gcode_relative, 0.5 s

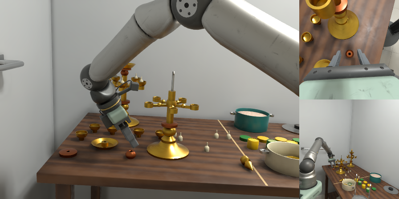R 615 45 60, -20 -47 -86, -92 39 0, 52. Base. Camera -4 566 376, 71 -67 -23, -68 -73 5

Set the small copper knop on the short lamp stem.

G91 G1 X0.1 Y0.6 Z-10.7
